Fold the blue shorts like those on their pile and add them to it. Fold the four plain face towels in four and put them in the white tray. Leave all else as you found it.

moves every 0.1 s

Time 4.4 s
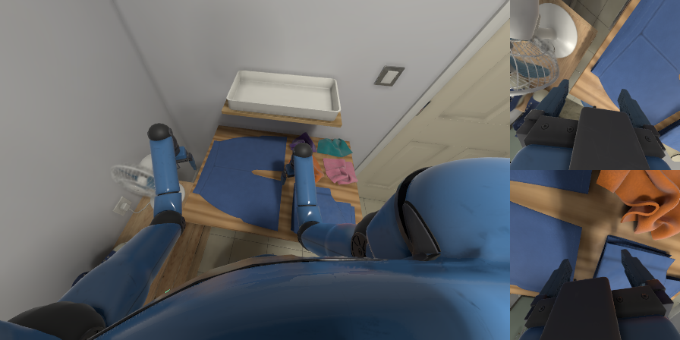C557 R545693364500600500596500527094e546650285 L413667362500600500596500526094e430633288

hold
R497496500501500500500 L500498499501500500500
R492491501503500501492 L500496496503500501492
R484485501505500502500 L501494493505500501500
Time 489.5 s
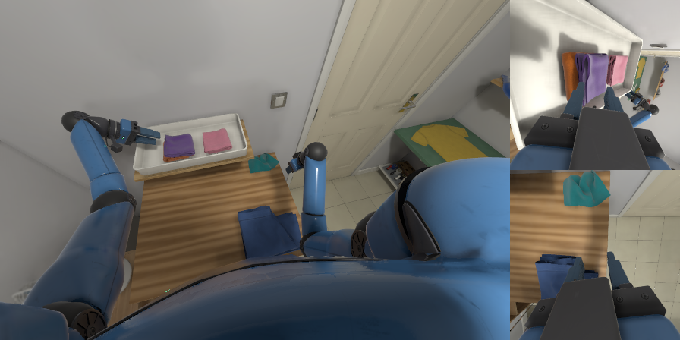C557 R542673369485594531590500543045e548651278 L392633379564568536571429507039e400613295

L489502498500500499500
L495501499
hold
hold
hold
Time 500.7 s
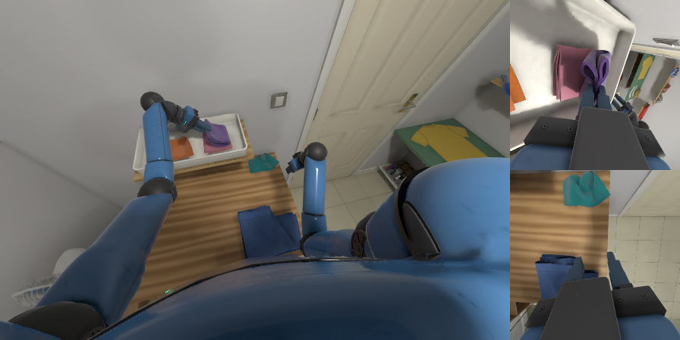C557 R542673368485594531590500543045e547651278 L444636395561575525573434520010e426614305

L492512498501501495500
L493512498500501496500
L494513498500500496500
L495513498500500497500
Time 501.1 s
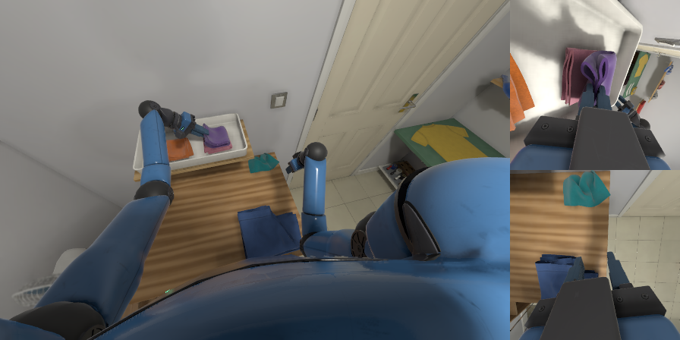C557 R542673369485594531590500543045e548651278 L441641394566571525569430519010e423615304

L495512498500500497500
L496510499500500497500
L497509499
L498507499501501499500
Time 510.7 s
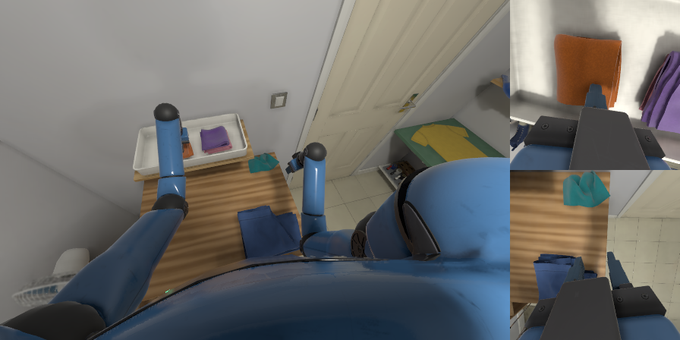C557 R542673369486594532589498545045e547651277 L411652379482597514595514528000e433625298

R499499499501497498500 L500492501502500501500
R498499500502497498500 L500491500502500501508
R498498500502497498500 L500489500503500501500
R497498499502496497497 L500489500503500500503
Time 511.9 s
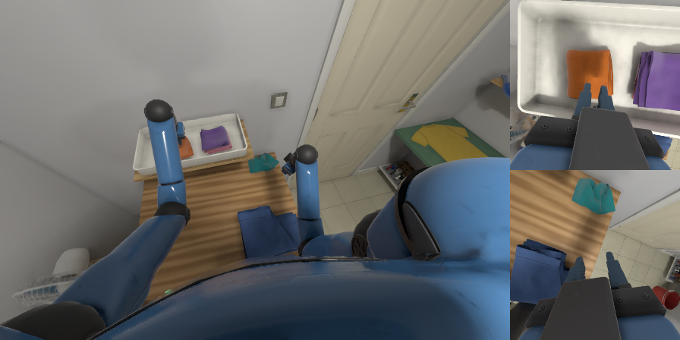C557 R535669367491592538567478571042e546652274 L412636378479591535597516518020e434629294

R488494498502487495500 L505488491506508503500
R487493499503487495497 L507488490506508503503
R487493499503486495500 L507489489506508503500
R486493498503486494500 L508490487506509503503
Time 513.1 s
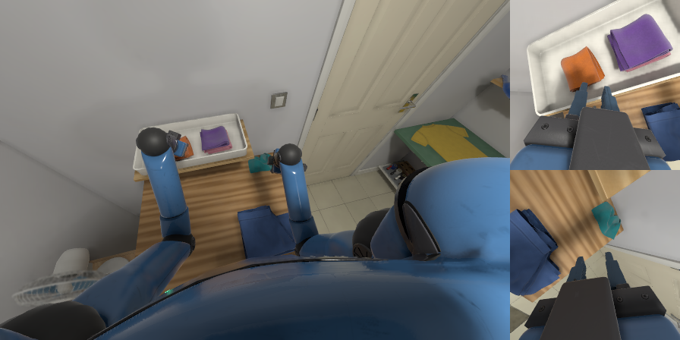C557 R517661365488589544509457590039e543652275 L423628363484578560591535479029e438642276

R489494499502490495500 L510503487496514510500
R488494498502489495500 L510504487496514510504
R488494498502489495500 L510505488496514510500
R489495498503490495500 L511506488496514510500
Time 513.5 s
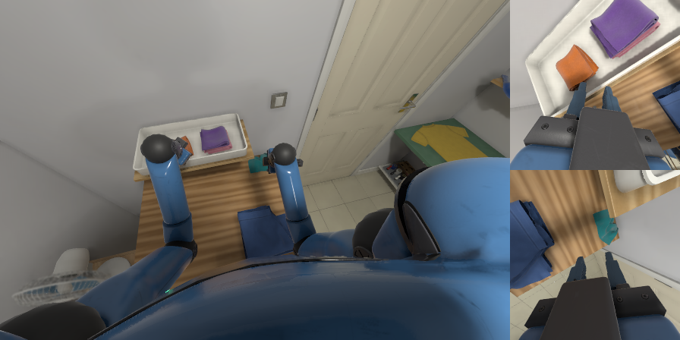C557 R513658364488589545493455589039e542651276 L427630358485579559580545461033e440644272

R489495498503490495500 L512507487496514510500
R489495497502489495497 L513509487496514510500
R489494497502489495500 L513510487496514510500
R489494498503490495500 L512510488497514510503
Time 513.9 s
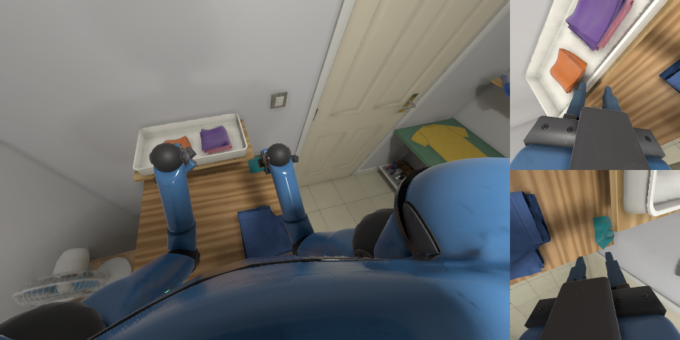C557 R508656363488588546475452584039e541651276 L432634352485581557562553442033e442646266

R489495499503491496500 L512510489497513509500
R490496498502492496500 L511510490497511508500
R492496498501492496500 L510510491497510507500
R493496499501493497500 L509509491497509506500
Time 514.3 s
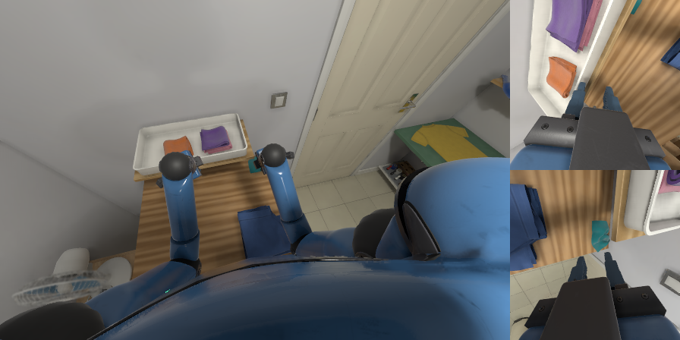C557 R503654362487587547460452578036e539651277 L438639347485581556541557429036e444648260

R494497499501495498500 L508507493498508505500
R496498499501496498500 L506507494498506504500
R497498499501496498500 L504506495499505503500
R497499499501497499500 L504504497499504503500
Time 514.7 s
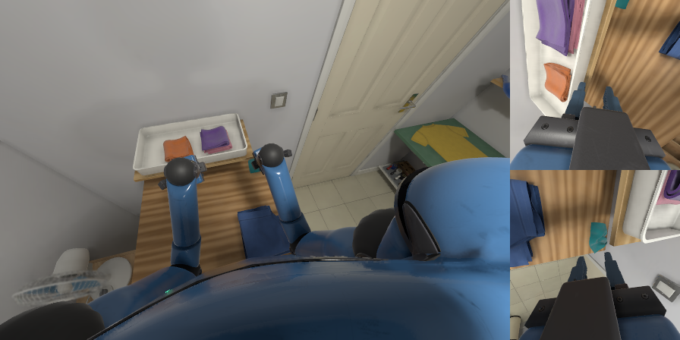C557 R501653362487587548454452574036e539651278 L440641345485582556531557424036e445650256

L502502498
hold
R500499500 L500500500
hold
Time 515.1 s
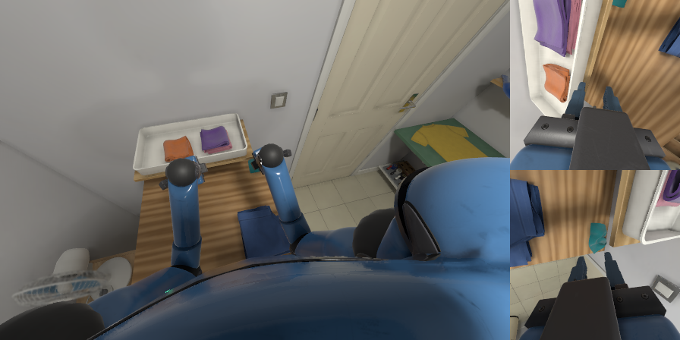C557 R501653362487587548453452574036e539651277 L441642345485582555530557424036e445650256

hold
R500500500 B500494500
B500485500
B500474500
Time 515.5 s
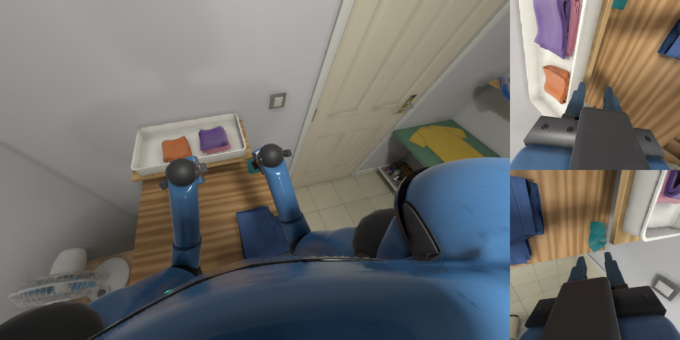C557 R502653362487587548453452574036e540651278 L441642345485582555530557424036e446650256

R505501501500500500500 B500465500
B500457500
B500451500
B500448500
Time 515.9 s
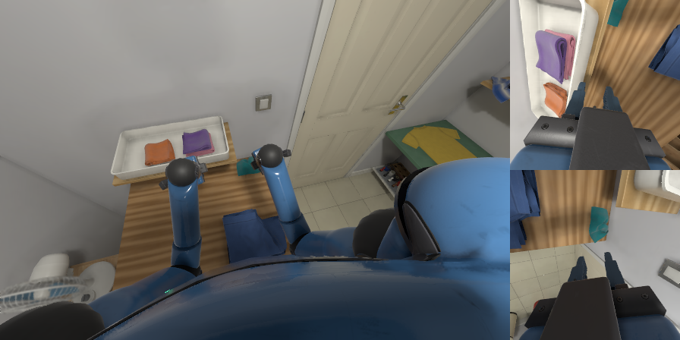C557 R501653362487587548453452574036e535651277 L440642345485582555530557424036e442650255

B500448500
B500449500
B500452500
B501457500
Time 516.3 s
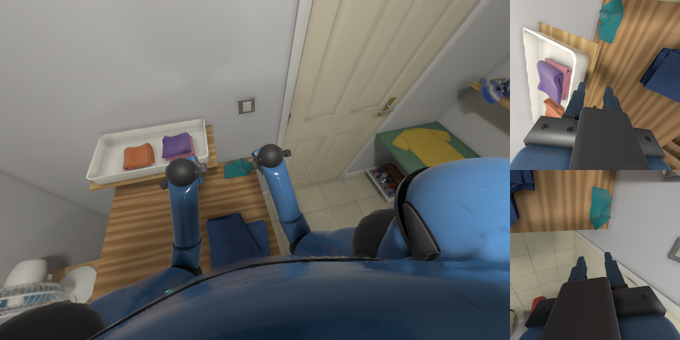C557 R501653362487587548453452574036e536651277 L440642345485582555530557424036e442650255

B501464500
B500473500
B500484500
hold
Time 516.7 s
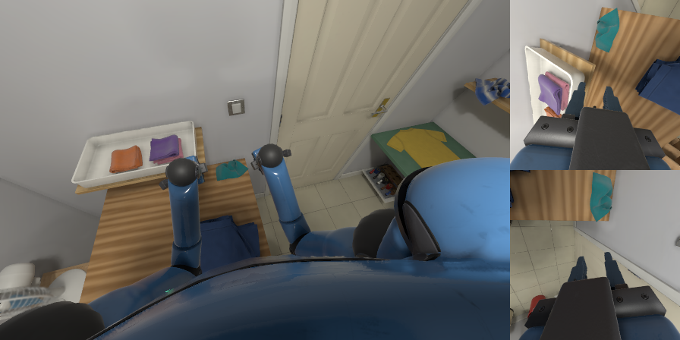C557 R500653362486587548453452574036e536651277 L440642345484582555530557424036e442650255

R495498498
hold
hold
hold
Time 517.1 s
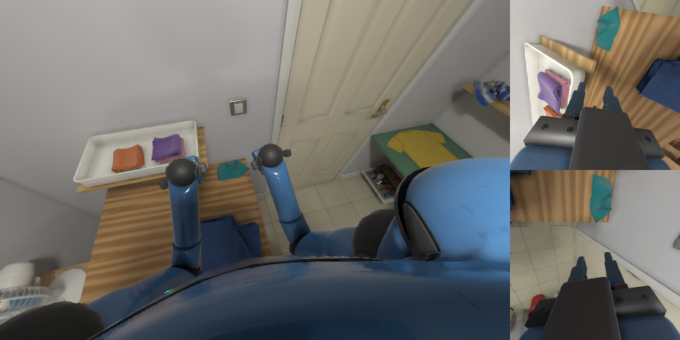C557 R502653362487587548453452574036e540651278 L441642345485582555530557424036e446650256

hold
hold
hold
hold
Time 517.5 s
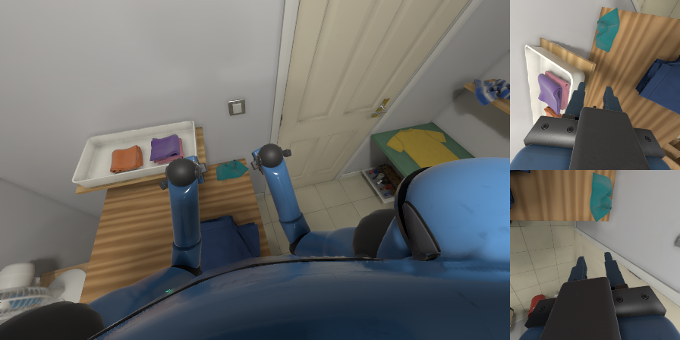C557 R501653362487587548453452574036e538651277 L440642345485582555530557424036e444650256

hold
hold
R501503500 L501503500
R502508500e500508500 L502507500e500508500
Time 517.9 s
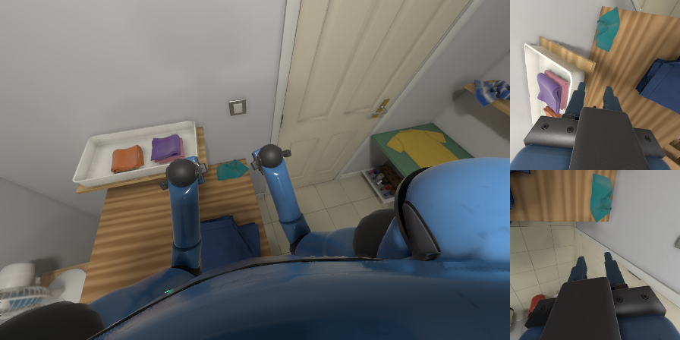C557 R501654362487587548453452574036e539651277 L441642345485582555530557424036e445650256

R501512500e499514501 L501512500e500514502
R500516500e499518502 L500516500e500518502
R499520500e500520500 L499520500e500520500
R499524500e501522498 L499524500e500522497
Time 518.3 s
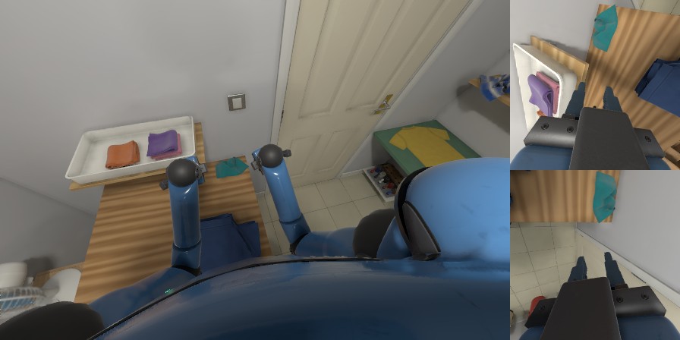C557 R501654362487587548453452574036e539650277 L441642345485582555530557424036e445649256

R500526500e502521497 L500526500e499522496
R500523500e501521498 L500523500e500521497
R500520500e500520500 L501520499e500520499
R500519500e500520500 L500519500e500520500
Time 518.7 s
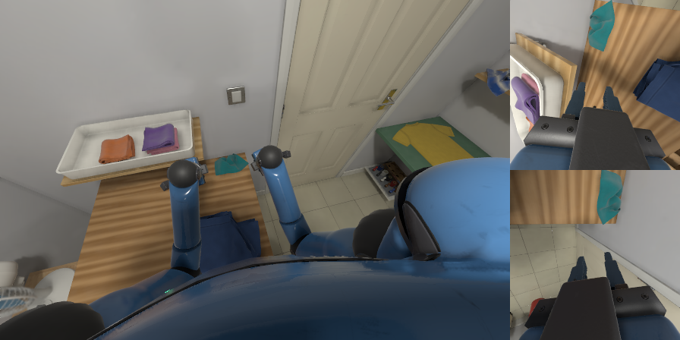C557 R501655362487587548453452574036e539650277 L441644345485582555530557424036e444649255

R500518500e500520500 L500519500e500520501
R500519500e500520500 L500520500e500520500
R500519500e500520500 L500519500e500520500
R500520499e500520500 L500520500e500520500
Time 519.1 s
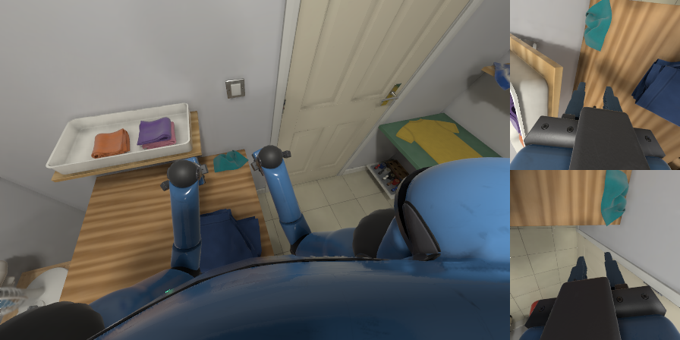C557 R501655362487587548453452574036e539650277 L441644345485582555530557424036e445649254

R500519499e500520500 L500519500e500520501
R500520500e500520500 L500520499e500520500
R500519500e500520501 L500519499e500520500
R500519500e500520500 L500519500e500520501
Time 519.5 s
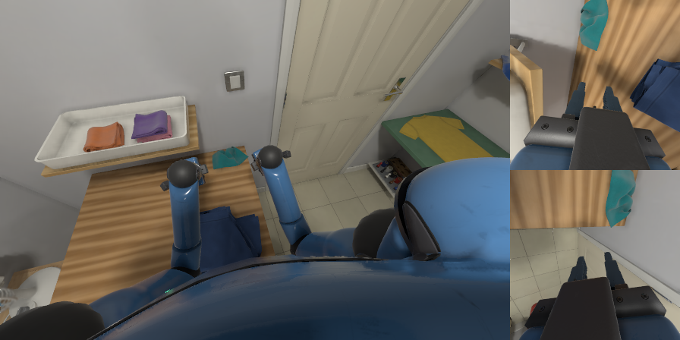C557 R501655362487587548453452574036e539651277 L441644345485582555530557424036e445650254

R500520500e500520500 L500519500e500520501
R500520500e500520500 L500520500e500520500
R500519500e500520500 L500519500e500520500
R500519500e500520500 L500519500e500520500
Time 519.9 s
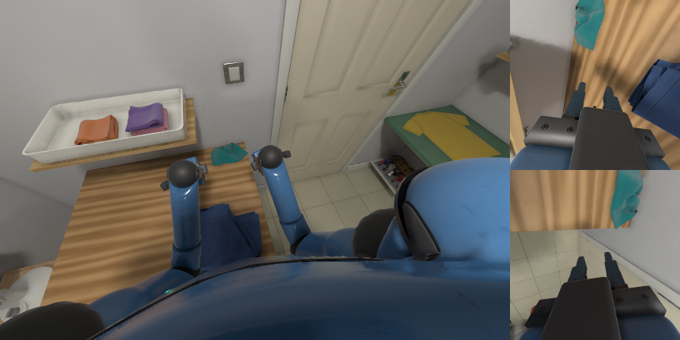C557 R501655362487587548453452574036e539650277 L441643345485582555530557424036e445649255

R500519500e500520500 L500519500e500520500
R500519500e500520500 L500519500e500520500
R500519500e500520500 L500519500e500520500
R500518499e500520501 L500518500e500520501
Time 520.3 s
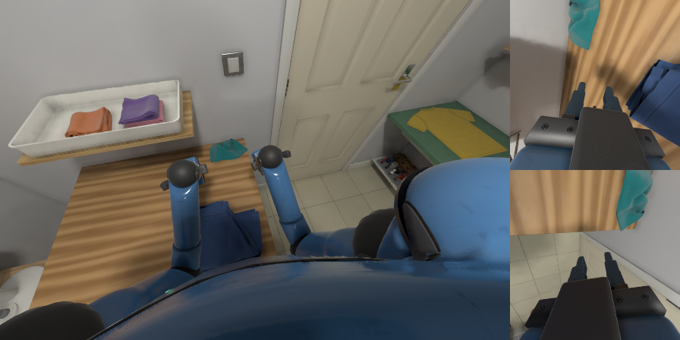C557 R501655362487587548453452574036e539650277 L441643345485582555530557424036e445649255

R500515499e499520503 L500515500e500519504
R500510500e498515503 L500510500e500515504
R500505500e499508502 L500505499e500508502
hold
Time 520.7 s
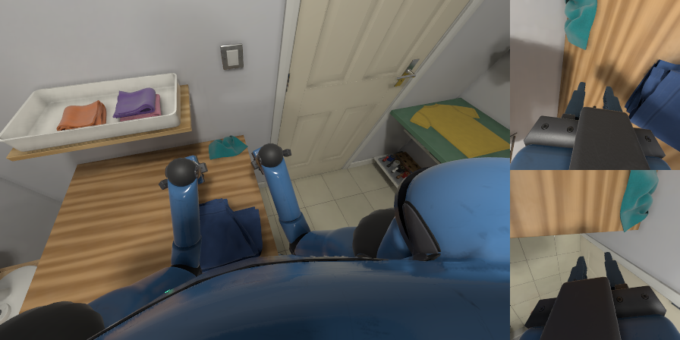C557 R501653362487587548453452574036e538651278 L441641345485582555530557424036e445650256

hold
L500501500
hold
hold
